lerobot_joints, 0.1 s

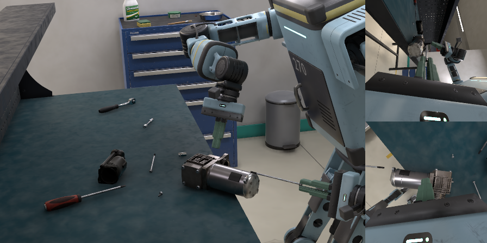R joints 100 14 -97 116 -124 73 42, 386 66 135, 30 30 -91, 89 -43 15, 0. L joints -3 85 -64 122 -129 -62 49, 209 277 89, 71 -70 1, -20 -19 96, 7. Torso joints 468. Base. Camera 655 1385 697, -13 -93 -34, -99 15 -5
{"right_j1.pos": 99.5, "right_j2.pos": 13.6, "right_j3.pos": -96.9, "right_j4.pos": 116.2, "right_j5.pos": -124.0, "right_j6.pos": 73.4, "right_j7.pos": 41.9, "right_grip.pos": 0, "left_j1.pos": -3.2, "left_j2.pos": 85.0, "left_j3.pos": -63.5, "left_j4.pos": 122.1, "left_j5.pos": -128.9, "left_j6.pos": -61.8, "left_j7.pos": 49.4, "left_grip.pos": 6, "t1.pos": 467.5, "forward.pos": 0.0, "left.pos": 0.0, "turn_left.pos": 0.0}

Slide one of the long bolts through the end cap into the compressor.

{"right_j1.pos": 92.7, "right_j2.pos": 10.9, "right_j3.pos": -96.6, "right_j4.pos": 114.1, "right_j5.pos": -130.7, "right_j6.pos": 76.1, "right_j7.pos": 58.9, "right_grip.pos": 0, "left_j1.pos": -2.7, "left_j2.pos": 81.6, "left_j3.pos": -64.3, "left_j4.pos": 116.6, "left_j5.pos": -131.5, "left_j6.pos": -63.3, "left_j7.pos": 59.7, "left_grip.pos": 0, "t1.pos": 467.4, "forward.pos": 0.0, "left.pos": -0.1, "turn_left.pos": 0.0}
